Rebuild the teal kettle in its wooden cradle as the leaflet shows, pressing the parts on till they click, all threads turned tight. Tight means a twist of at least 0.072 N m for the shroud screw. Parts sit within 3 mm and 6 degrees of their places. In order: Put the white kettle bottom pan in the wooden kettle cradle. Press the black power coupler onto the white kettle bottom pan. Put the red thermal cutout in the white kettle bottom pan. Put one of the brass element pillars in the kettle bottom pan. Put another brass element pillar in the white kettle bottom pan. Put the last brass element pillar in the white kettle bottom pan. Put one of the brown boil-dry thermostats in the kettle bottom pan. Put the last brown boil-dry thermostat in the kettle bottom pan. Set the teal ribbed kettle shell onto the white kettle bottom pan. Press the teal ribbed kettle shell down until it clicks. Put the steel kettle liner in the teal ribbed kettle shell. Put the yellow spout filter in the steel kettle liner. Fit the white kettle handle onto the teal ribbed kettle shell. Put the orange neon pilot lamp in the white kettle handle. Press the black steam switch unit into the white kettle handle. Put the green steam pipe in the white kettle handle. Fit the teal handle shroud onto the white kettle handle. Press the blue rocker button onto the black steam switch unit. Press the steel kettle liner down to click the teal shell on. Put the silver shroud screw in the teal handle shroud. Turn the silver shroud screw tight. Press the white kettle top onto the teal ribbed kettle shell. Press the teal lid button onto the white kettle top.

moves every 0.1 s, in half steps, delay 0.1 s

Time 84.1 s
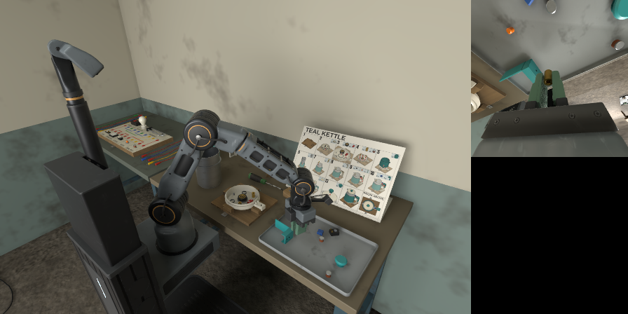C528 R543664421500600500549500413013e473569427

R424494600500424500500
R424496600500424500500
R424500600501424501500
R425502599501426501500
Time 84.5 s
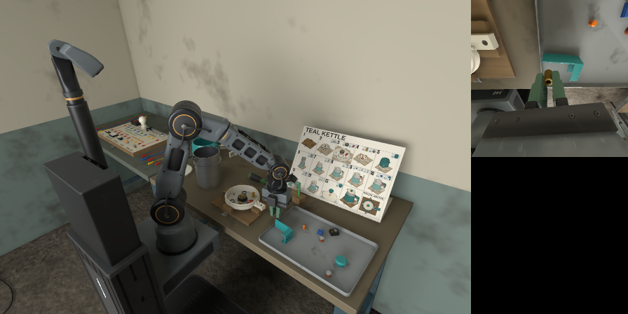C528 R527662442501600499588499452013e460564433

R425502599501426501500
R425502599501424501500
R424504600501424501500
R424508600501426501500
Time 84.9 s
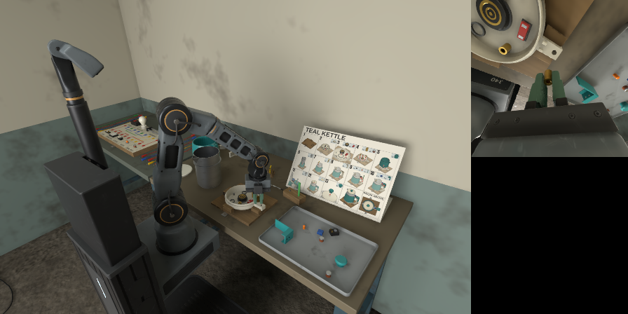C528 R512663463500600499600500505013e451561437

R424510600501426501500
R425514599501426501500
R430518595501428501500
R445524576501444501500
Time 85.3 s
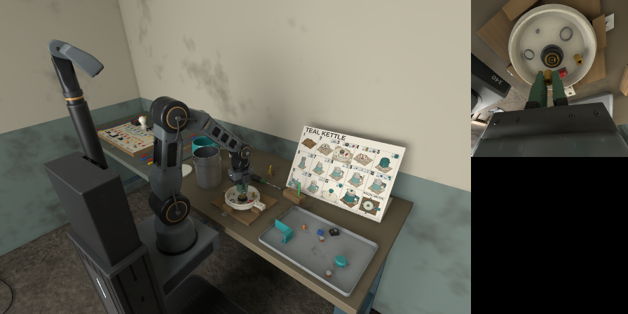C528 R496665484500600499583500556013e447561441

R464524550503462500500
R482516525503482500500
hold
hold
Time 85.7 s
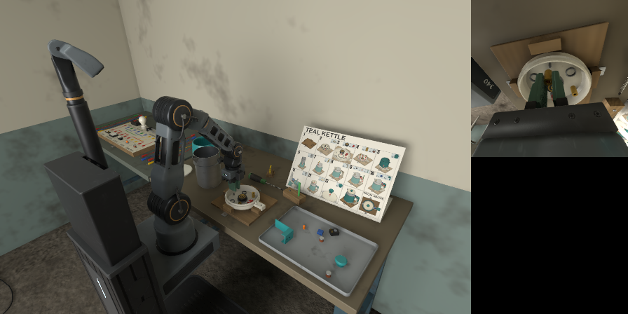C528 R489669493500600500568500574013e448562446

hold
hold
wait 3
R503518500
R506532500
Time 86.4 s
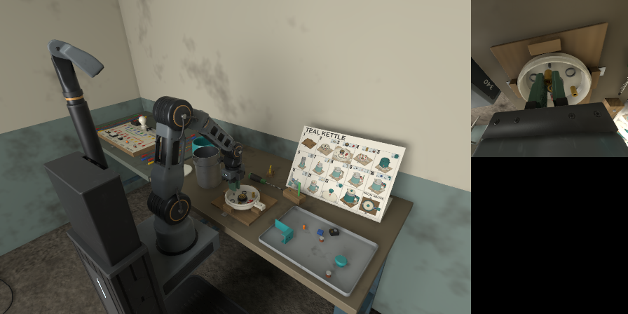C528 R490670493500600500568500573013e448562446

R504530502
R501518501
R500512500
R501512499
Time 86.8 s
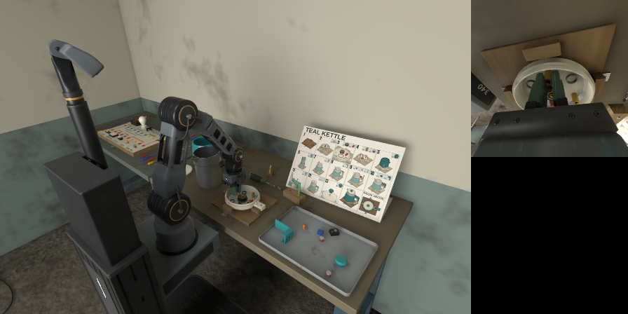C528 R490675493500600500568500573013e451563449

R500510500
R500510500
hold
hold
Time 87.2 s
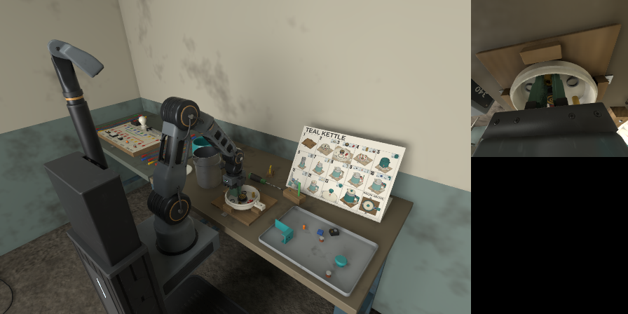C528 R490677493500600501568500573013e452564451

R500504500499500501510
R500504500499500501505
hold
hold
hold
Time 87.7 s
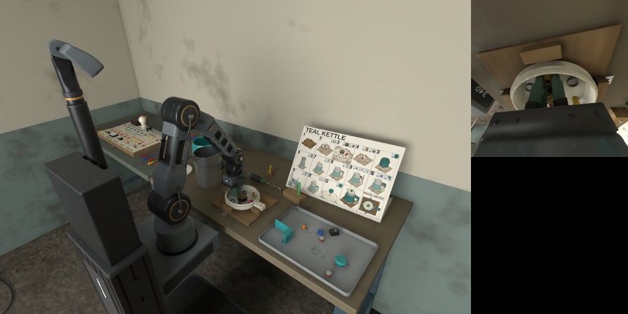C528 R490677493499600500568500573013e453564451

hold
hold
hold
R500490500
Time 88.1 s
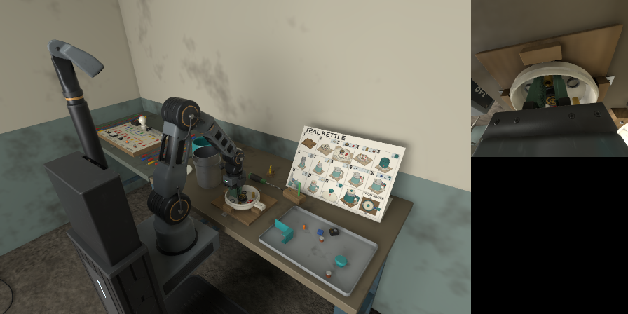C528 R490678493499600500568501573018e453564451

R500478500
R500464500
R503458497
R515462486500504500500
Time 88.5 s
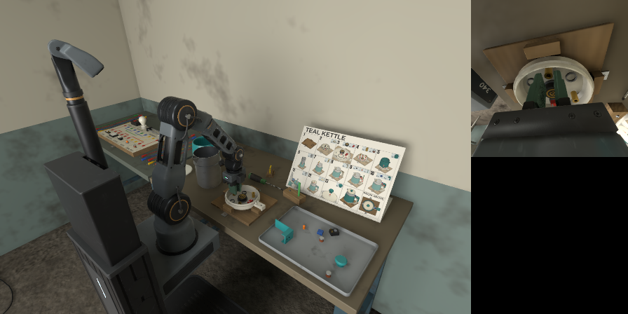C528 R490672493499600500568500573018e451563449

R534470472500508500510
R562478449500516500500
R585484427500524500500
R597490416499528499500
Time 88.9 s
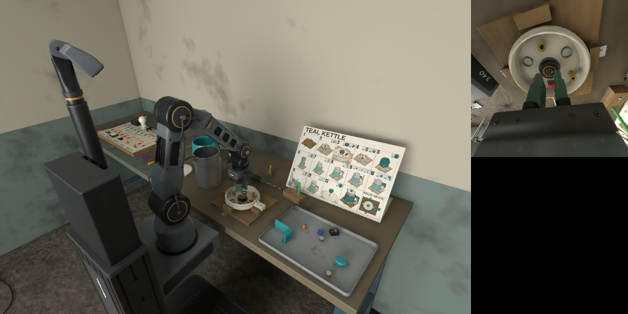C528 R500666485499600500574500567020e449562444

R597496413499528499500
R600498413499528499500
R600500413499528499500
R600504413499528499500
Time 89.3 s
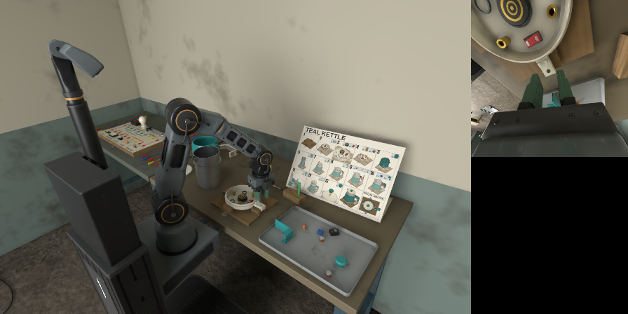C528 R520665466500600500586500551028e456563441

R600506413500528500500
R600508413500528500500
R597510413499528499500
R598512415499528499500
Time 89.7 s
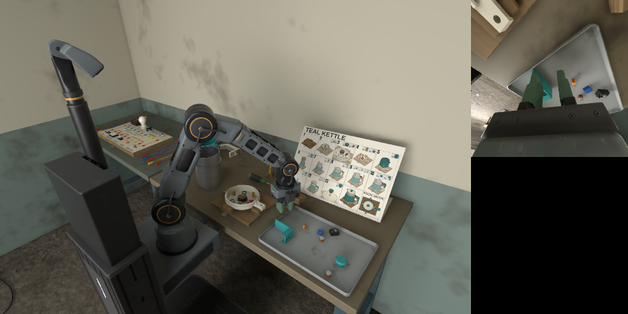C528 R540666448499600501595501532028e469568437

R600514413499528499500
R598520415499528499500
R594526419499528499500
R573530438499522499500
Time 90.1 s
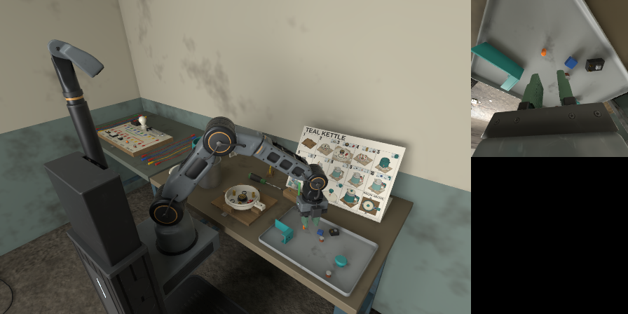C528 R560669429500600500599500512028e484577431

R547530459499514499500
R523518481
hold
R501502501500500500500
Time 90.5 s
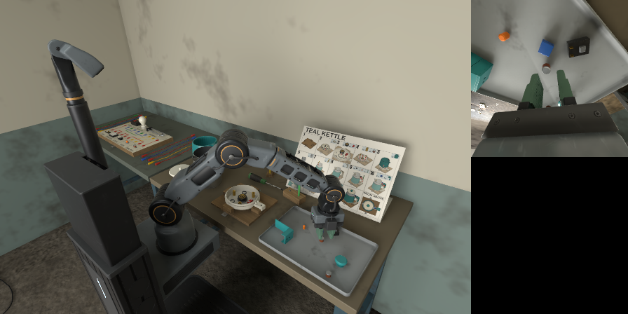C528 R569674421500600500600500503028e493586427

hold
R500500500
hold
hold
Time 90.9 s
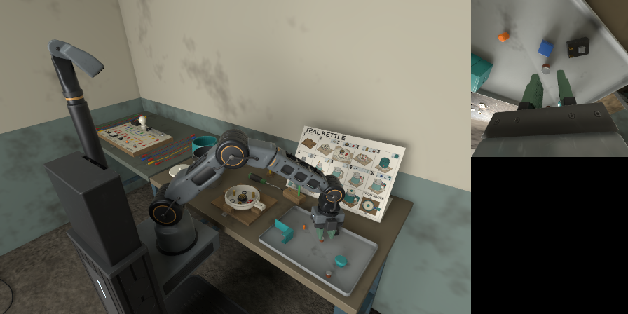C528 R569674422500600500600500503028e494586427

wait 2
R494516503
R491530505
R491534505
R496528501
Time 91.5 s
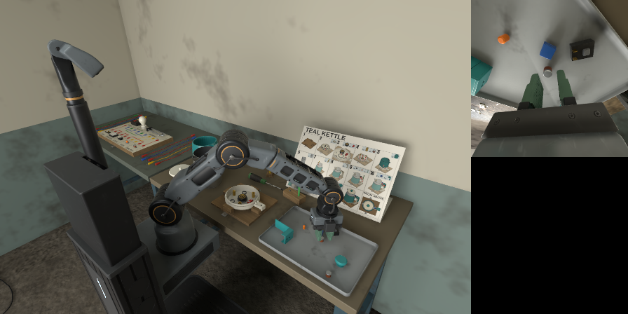C528 R568678422500600500600500503028e494587427

R500516500
R500506500
hold
R500500500500500500472
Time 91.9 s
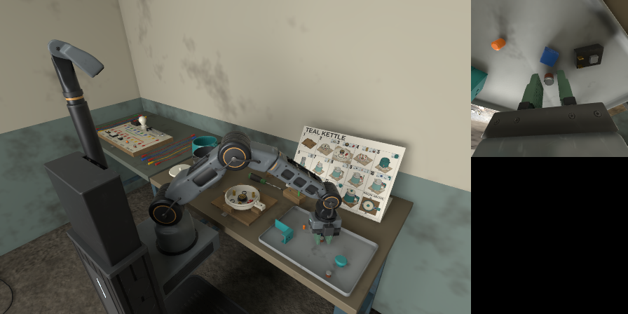C528 R567681422500600500600500503028e495588427

hold
hold
hold
hold
hold
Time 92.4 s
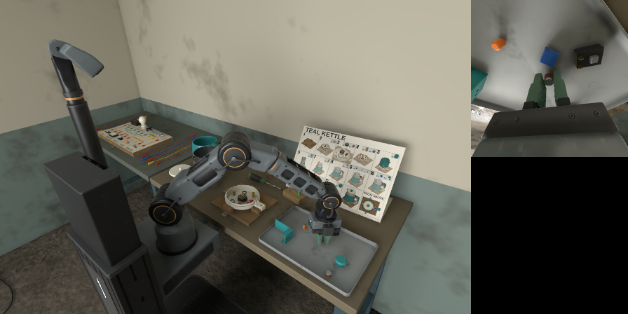C528 R568681422500600500600500503015e495588427

hold
hold
R500490500
R497480503
R487472512
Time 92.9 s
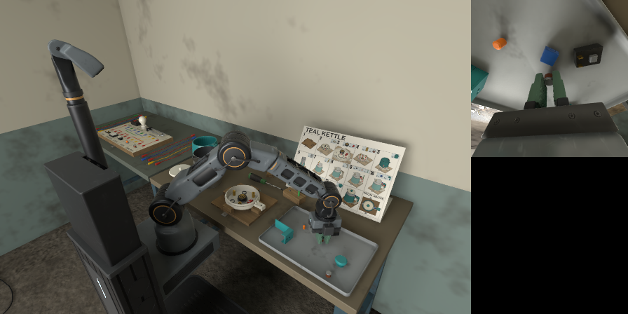C528 R567679422500600500600500503014e494587427

R472470529500502500500
R451468553500506500500
R430470575500508500500
R419474589500508500500
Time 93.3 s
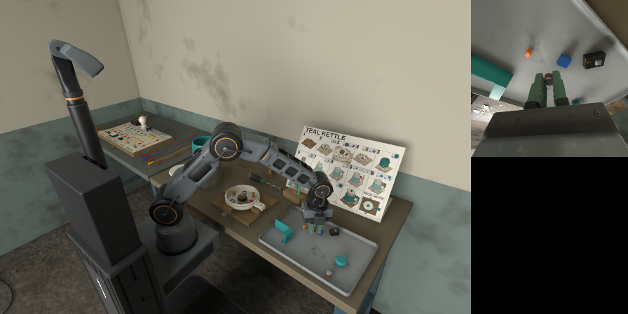C528 R558673433500600500600500500014e486578432

R416478589501510501500
R416482589501510501500
R414484590501508501500
R416486591501508501500
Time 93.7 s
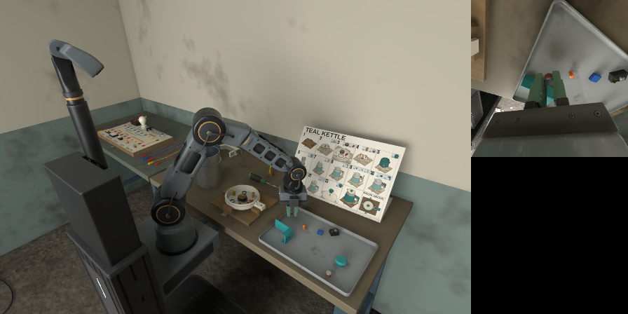C528 R542669449501600500600499494014e476571437

R417488590501510501500
R417492590500510503500
R414494590500508503500
R414496590501508501500
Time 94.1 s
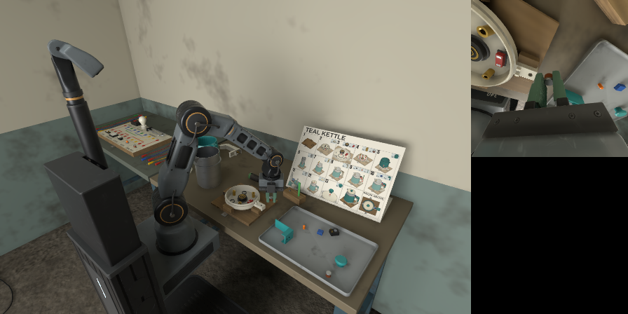C528 R525667469500600499599500487014e464566442

R416498591500510500500
R416502591500510500500
R419508589501508501500
R435516568501506501500
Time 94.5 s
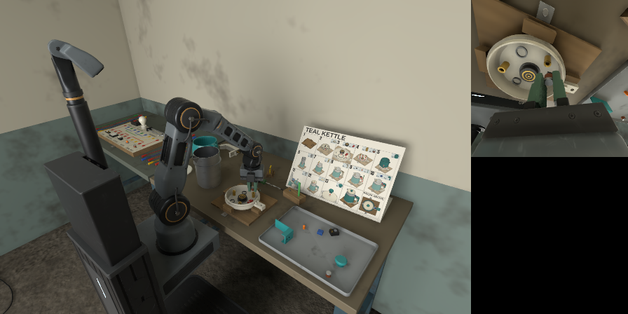C528 R505667490501600499598499480014e455564448

R459520546501504501500
R482516522
R495506507501502501500
R500500500
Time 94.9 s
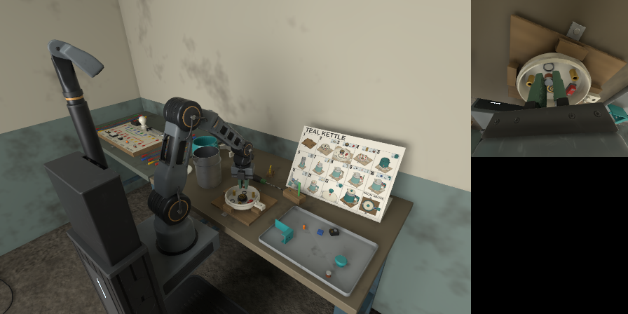C528 R500670496500600500598500478014e455565451

hold
R500500500
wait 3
R500514500
R500528500
R499530499
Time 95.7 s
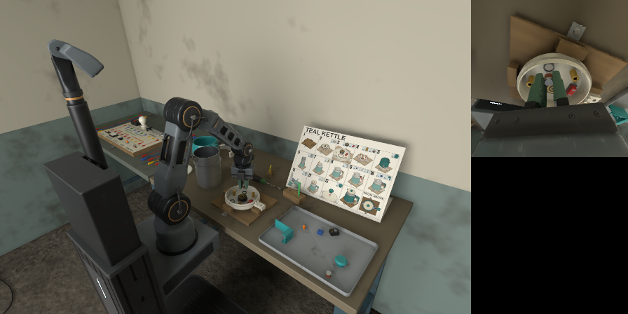C528 R500671496500600500598500478014e455565451

R499526499
R500518500
R501514501
R500510500
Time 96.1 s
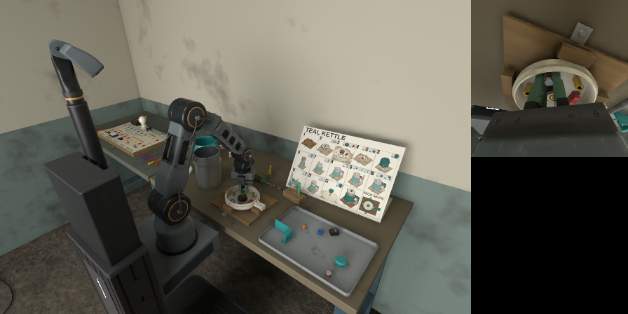C528 R500677496500600500598500478014e458567454

R500508500
R500506500
hold
hold
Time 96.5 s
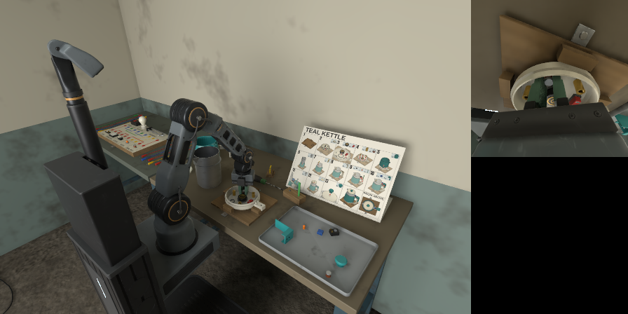C528 R500678496500600500598500478014e458567455

R500500500
hold
hold
hold
R500500500500500500510
R500500500500500500505
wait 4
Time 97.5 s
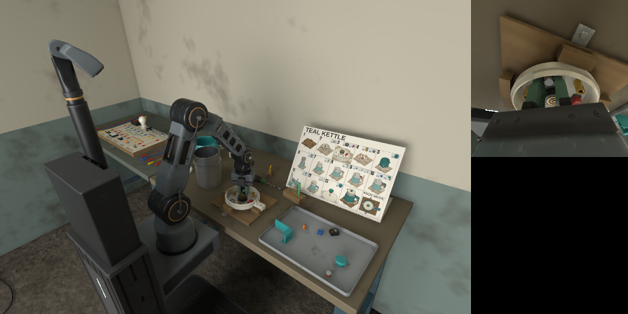C528 R500678496500600500598500478019e458567455

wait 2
R500492500
R500482500
R500472500
R503466497
R512468483500502500500
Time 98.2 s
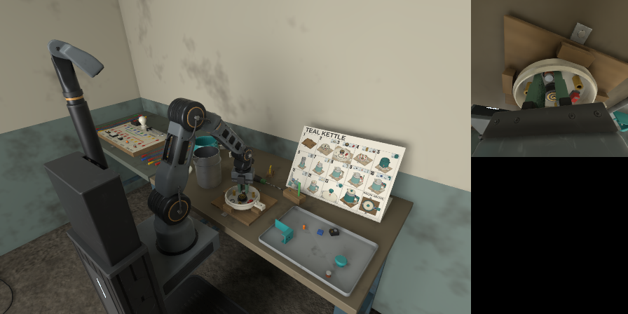C528 R500675496500600500598500478019e457566453

R521472464500506500509
R539478434500510500500
R555484409500512500500
R564488398500514500500
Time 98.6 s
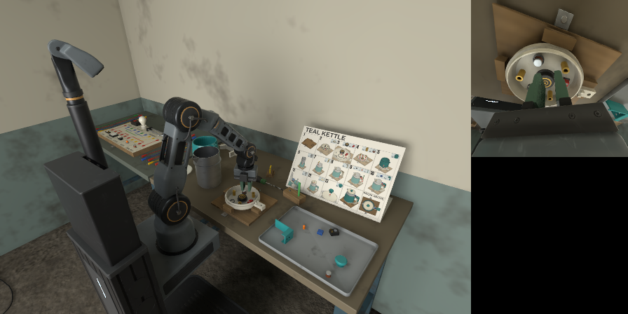C528 R504669488500600500597500474019e455564447

R564492395499514499500
R564494395499514499500
R565498394497516500500
R564500395497516500500
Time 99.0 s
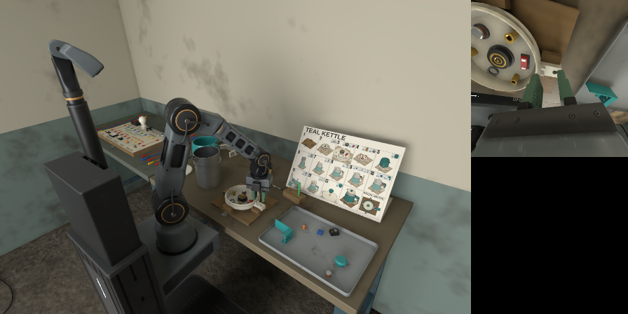C528 R519666463500600501593500463028e458564439

R564500395499514499500
R565500394499514499500
R565504394500516500500
R565506394500516500500
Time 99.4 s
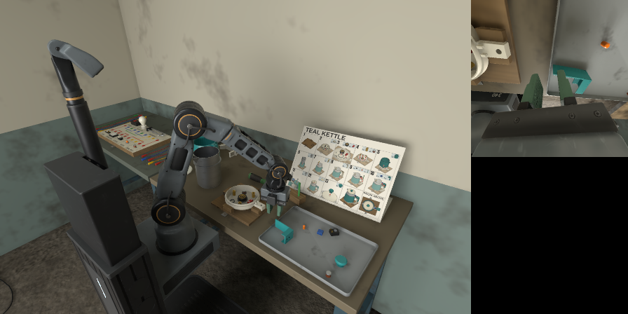C528 R530666444500600500589500455028e463565435

R564506395499514499500
R564506395497514500500
R565508394497514500500
R565510394499516499500
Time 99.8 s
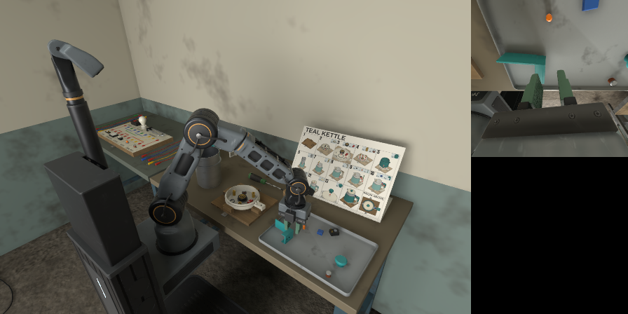C528 R543667421500600500584501445028e474570428

R565512396499516499500
R565516396500514500500
R561522401500514500500
R548526423499512499500
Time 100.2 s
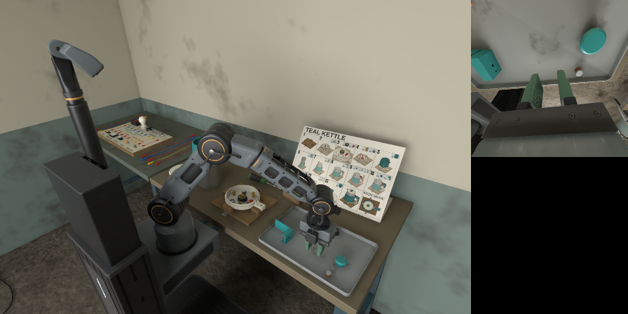C528 R556669399499600500577501436028e485579418

R532526449499508499500
R517516477
hold
hold
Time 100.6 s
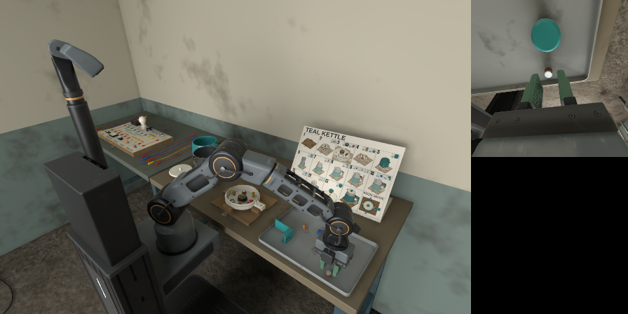C528 R563674387500600500573501432028e492587412

hold
hold
hold
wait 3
R498516504
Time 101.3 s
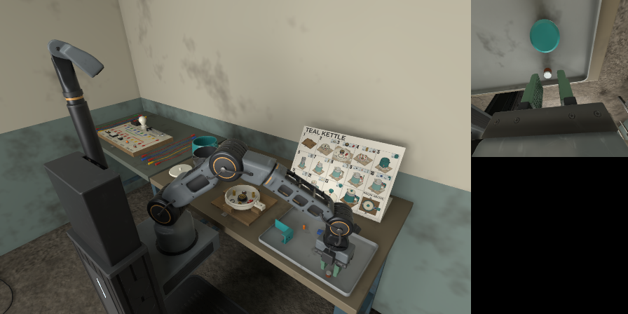C528 R564674387500600500573500432028e492587412

R495530507
R497534506
R499528501
R499516501
